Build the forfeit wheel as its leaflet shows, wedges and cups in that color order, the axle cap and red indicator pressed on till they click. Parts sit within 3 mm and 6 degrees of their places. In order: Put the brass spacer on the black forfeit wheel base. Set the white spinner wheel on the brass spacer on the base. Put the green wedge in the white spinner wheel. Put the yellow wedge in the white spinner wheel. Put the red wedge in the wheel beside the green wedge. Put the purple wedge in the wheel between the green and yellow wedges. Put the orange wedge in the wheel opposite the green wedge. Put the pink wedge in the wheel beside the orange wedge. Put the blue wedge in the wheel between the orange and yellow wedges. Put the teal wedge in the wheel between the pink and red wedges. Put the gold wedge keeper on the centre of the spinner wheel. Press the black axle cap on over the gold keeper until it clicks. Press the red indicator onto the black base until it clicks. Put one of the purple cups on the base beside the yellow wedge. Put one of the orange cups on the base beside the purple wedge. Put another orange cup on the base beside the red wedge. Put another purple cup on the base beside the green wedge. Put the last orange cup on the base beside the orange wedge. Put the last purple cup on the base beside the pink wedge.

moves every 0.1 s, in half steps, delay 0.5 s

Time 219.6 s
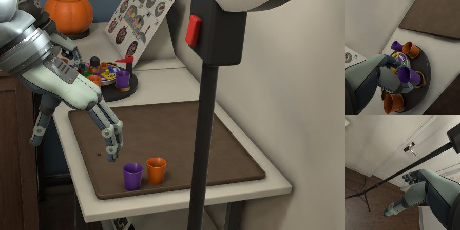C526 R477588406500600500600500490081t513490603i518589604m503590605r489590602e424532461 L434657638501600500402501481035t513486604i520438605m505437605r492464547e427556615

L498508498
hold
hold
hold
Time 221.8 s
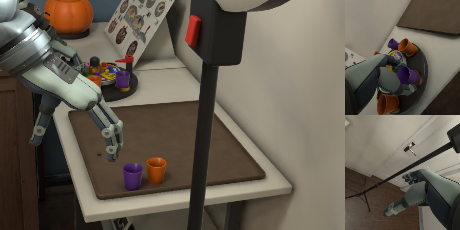C526 R477588406500600500600500490081t513490603i518589604m503590605r489590602e424532461 L434660638501600500402501481050t512492604i520430605m505430605r492466555e426558617

L584490439500524502500
L589496437500526500500
L589496437500524498500
L587496435500524498500
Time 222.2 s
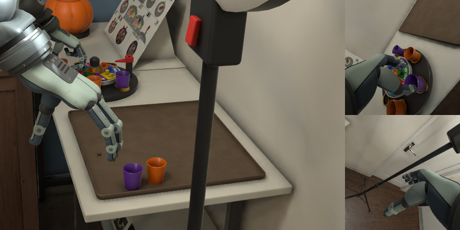C526 R477588406500600500600500490081t513490603i518589604m503590605r489590602e424532461 L440651634501600500401501487050t512492604i520430605m505430606r492466555e431551608

L585494433500526500500
L581494429500526500500
L577496423500526500500e541502438
L571496419500528498500e539504437
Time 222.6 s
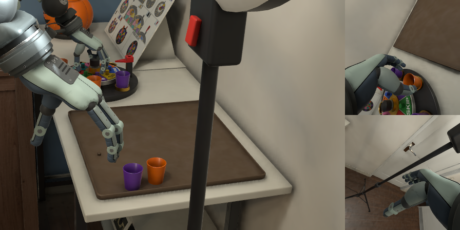C526 R477588406500600500600500490081t513490603i518589604m503590605r489590602e424532462 L458650621501600500400501504053t512494604i520428605m505428605r492466555e440547597

L565496415500528498500
L560494408500528500500
L552494404500528500500
L544496400500528498500
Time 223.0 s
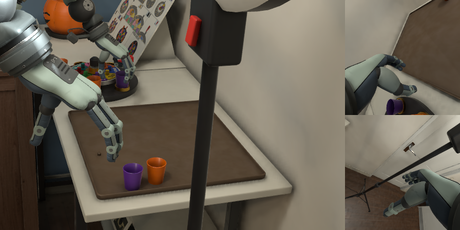C526 R477588406500600500600500490081t513490603i518589604m503590605r489590602e424532462 L476649606500600500403500523053t512494604i520428605m505428605r492466555e449547584

L538496397498530498500
L530496395498530500500
L524496393500528500500e505506424
L520496391500528500500e501508422
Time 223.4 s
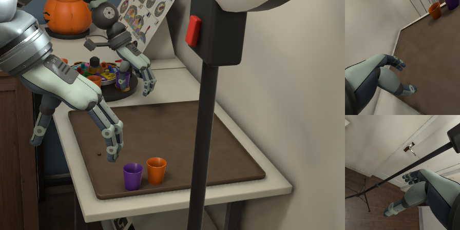C526 R477588406500600500600500490081t513490603i518589604m503590605r489590602e424532462 L489648587500600501410500543053t512494604i520428605m505428605r492466555e455547570

L516496391500528500500e497508428
L514496390500528500500e492506438
L516496391498528498500e488496461
L514496392498528500500e486490487
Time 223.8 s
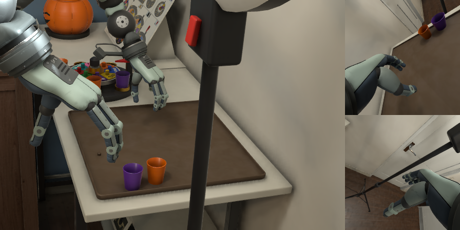C526 R477588406500600500600500490081t513490603i518589604m503590605r489590602e424532462 L496648565500600500421500561053t512494604i520428605m505428605r492466555e456547556

L514508402500526500500e498496502
L511528418500522498500e516518495
L508542442498514498500
L503540472500506500500
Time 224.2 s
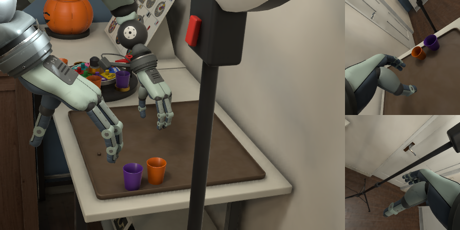C526 R477588406500600500600500490081t513490603i518589604m503590605r489590602e424532462 L500648541500600501435499576053t512494604i520428605m505428605r492466555e454548543

L500528494500502500500
hold
hold
L498498502
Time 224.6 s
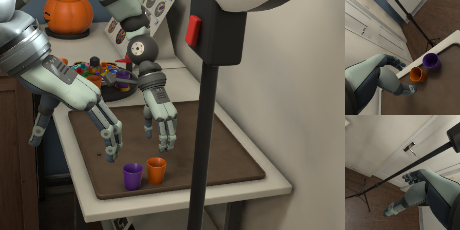C526 R477588406500600501600500490081t513490603i518589604m503590605r489590602e424532462 L503654522500600500448500586053t512494604i520428605m505428605r492466555e456550541

hold
hold
hold
hold
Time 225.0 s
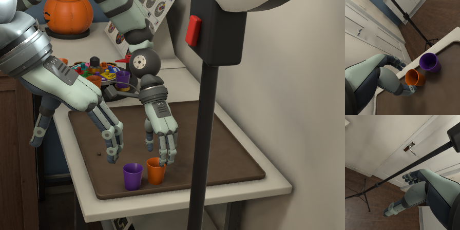C526 R477588406500600500600500490081t513490603i518589604m503590605r489590602e424532462 L503657522500600501449500586053t512494604i520428605m505428605r492466555e458553541

L498498504
hold
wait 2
L498508500
L496516500
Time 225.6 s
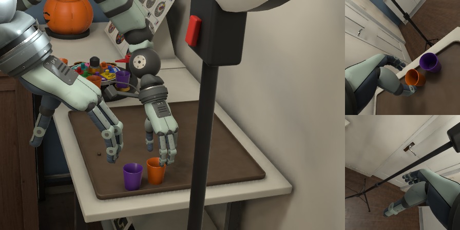C526 R477588406500600501600500490081t513490603i518589604m503590605r489590602e424532462 L503657522500600501449500586053t512494604i520428605m505428605r492466555e458553541

L498522500
L498524500t500497500i500502500m500502500
L498524502t500494500i500505500m500505500
L496520502i500505500
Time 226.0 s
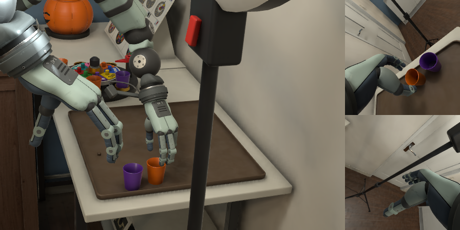C526 R477588406500600501600500490081t513490603i518589604m503590605r489590602e424532462 L503658522500600501449500586053t512494604i520428605m505428605r492466555e458553541

Lt500494500i500505500m500505500
L498502500t500496500i500505500m500505500
Lt500496500i500505500m500505500
Lt500496500i500505500m500505500
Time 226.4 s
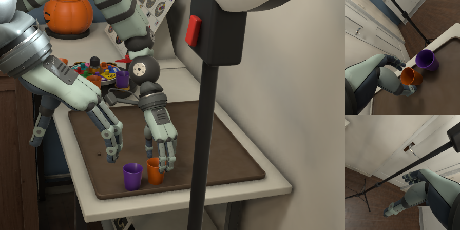C526 R477588406500600501600500490081t513490603i518589604m503590605r489590602e424532462 L503663522500600500449500586047t512490604i520431605m505431606r492466555e461557541

Lt500501500i500499500m500506500
Lt500497500i500501500m500502499
Lt501491499i500503499m500503498r500500498
Lt501489499
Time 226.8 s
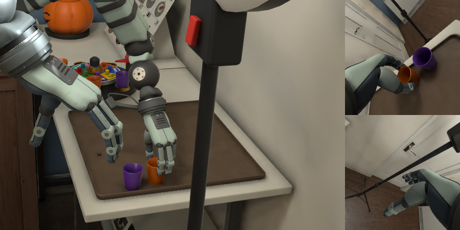C526 R477588406500600501600500490081t513490603i518589604m503590605r489590602e424532462 L503664522500600500449500586038t512487604i520436605m505436606r492466555e462558541

Lt500493499m500502499r500500497
Lt500493499i499504500m500503500
L498496502r500500498
L498486502r500500498
L498470504
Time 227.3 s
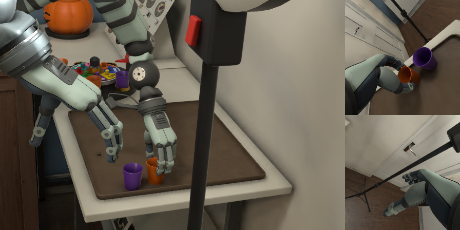C526 R477588406500600501600500490081t513490603i518589604m503590605r489590602e424532462 L503664522500600500449500586036t513486604i520437605m505437605r492466554e462558541

L493448518500494500500m500504499r500500498
L488436540500486500500
L483450569500476500500
L478472593500470500500r500499499
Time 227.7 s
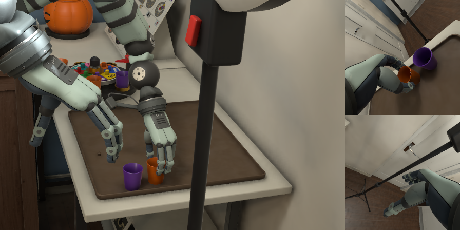C526 R477588406500600501600500490081t513490603i518589604m503590605r489590602e424532462 L503663522500600500449500586036t513486604i520437605m505437605r492466551e461557541

L478484605500466500500
L478486607500464500500
L478488605500464500500
L476488605500464500500r500499499e488488548
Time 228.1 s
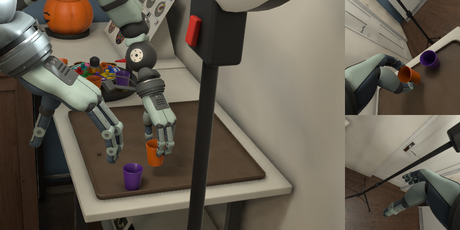C526 R477588406500600501600500490081t513490603i518589604m503590605r489590602e424532462 L501652530500600501441500581036t513486604i520437605m505437605r492466550e455548544

L474488603500464500500
L474488603500464500500
L474488603500464500500
L472490603502466500500
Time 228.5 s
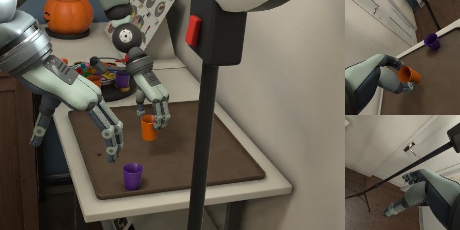C526 R477588406500600501600500490081t513490603i518589604m503590605r489590602e424532462 L497649553500600500422500563036t512486604i520437605m505437605r492465549e452543556

L472492603502466500500
L472492603500464500500
L472490603500464500500
L470492603500464500500
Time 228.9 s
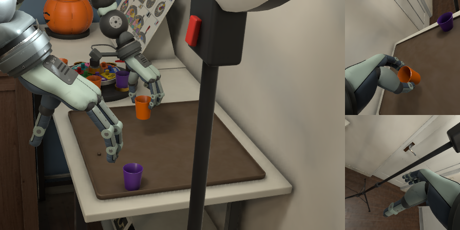C526 R477588406500600501600500490081t513490603i518589604m503590605r489590602e424532462 L491646578501600500407501537036t512486604i520437605m505437605r492464548e448541567

L470492603500464500500
L468492603500464500500
L470492601502464500500
L470492601502464500500
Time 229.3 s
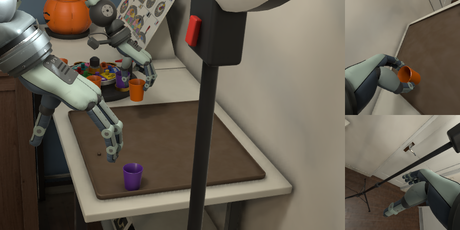C526 R477588406500600500600500490081t513490603i518589604m503590605r489590602e424532462 L486644600501600500401501512036t512486604i520437605m505437605r492464548e443540578

L468492601500466500500
L468492601500466500500
L468492601500464500500
L468492601502464500500
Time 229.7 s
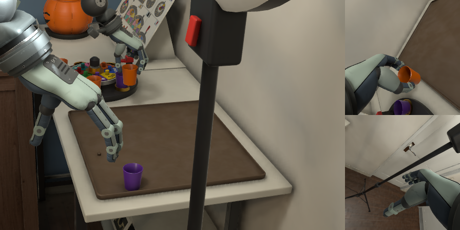C526 R477588406500600500600500490081t513490603i518589604m503590605r489590602e424532462 L480643619501600500401501488036t512486604i520437605m505437605r492464548e439540586

L468492599502464500500
L470492599500464500500
L468492601500464500500
L468494601502464500500
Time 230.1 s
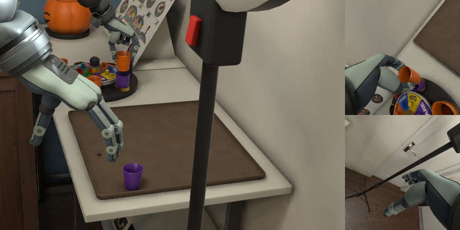C526 R477588406500600500600500490081t513490603i518589604m503590605r489590602e424532462 L474642641501600499407501463036t512486604i520437605m505437605r492464548e436543594

L470506597502466500500
L473524587500468500500
L480552561500478500500t500491499
L487570531502488500500t500490499i500505499m500505499r500500499
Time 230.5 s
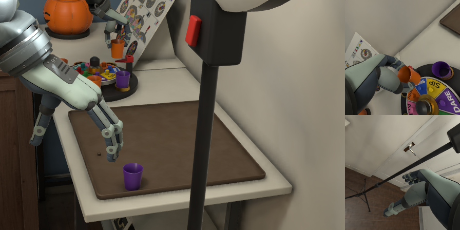C526 R477588406500600500600500490081t513490603i518589604m503590605r489590602e424532461 L468640663501600499420500440036t512486604i520437605m505437605r492464548e434547602

L492562512
L496540502t500492499m500504499
L498518496t500493499i500503499m500503499
hold
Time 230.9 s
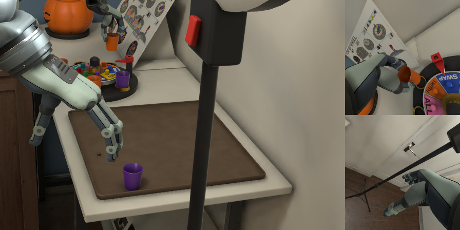C526 R477588406500600500600500490081t513490603i518589604m503590605r489590602e424532461 L463646681501600499435500424036t512486604i520437605m505437605r492464548e432556611

Lr500500501
hold
hold
hold
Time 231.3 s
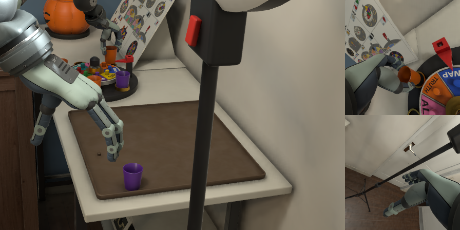C526 R477588406500600500600500490081t513490603i518589604m503590605r489590602e424532461 L462656683501600500437501423036t512486605i520437605m505437605r492464547e433562615

hold
L498496496
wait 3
L498502498
L496508498500498500500
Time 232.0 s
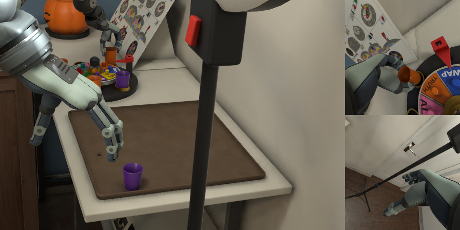C526 R477588406500600500600500490081t513490603i518589604m503590605r489590602e424532461 L462656683501600500437501423036t512486604i520437605m505437605r492464548e433562615

L496512498
L498514498
L498512498
L496510498
L496506498
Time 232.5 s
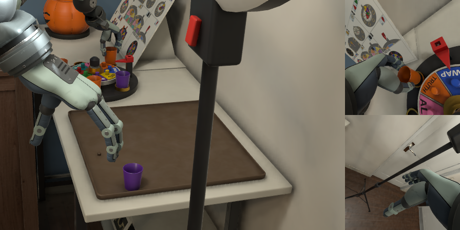C526 R477588406500600500600500490081t513490603i518589604m503590605r489590602e424532461 L462657683501600500437501423036t512486604i520437605m505437605r492464548e433562615

L498502498
hold
Lt501492499i499504500
Lt501494499i499503500
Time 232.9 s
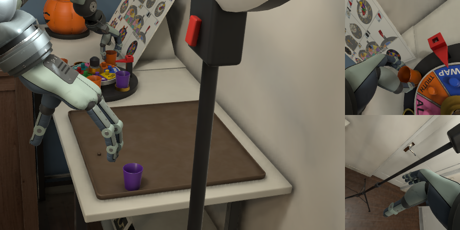C526 R477588406500600500600500490081t513490603i518589604m503590605r489590602e424532461 L462660682501600500437501422036t512486604i520437605m505437605r492464548e433564616

Lt500498500i500501500m500501500
Lt500501500i501500500m500499500
Li500499500
Lt500501500i500499500m500499500
L498498498500500498500t500501500i500498500m500498500
Lt500503500i500497500m500497500
Lt500505500i500495500m500494500r500501502
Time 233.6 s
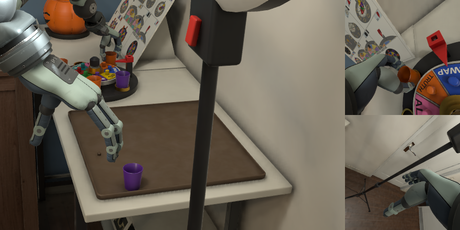C526 R477588406500600500600500490081t513490603i518589604m503590605r489590602e424532461 L462660682501600500437501422037t512486604i520436605m505437605r492464548e433564617

Lr500501504
Lt501503500r500501505
Lr500501505
hold
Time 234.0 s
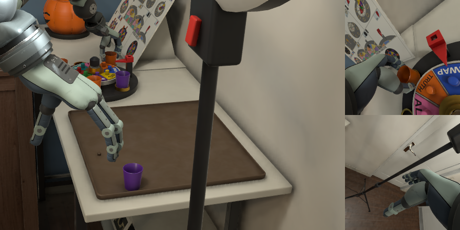C526 R477588406500600500600500490081t513490603i518589604m503590605r489590602e424532461 L462661682502600500437501422040t512487604i520434605m505435605r492464548e433564617

L498494500
L498482498r500500501
L500468496
L505446482
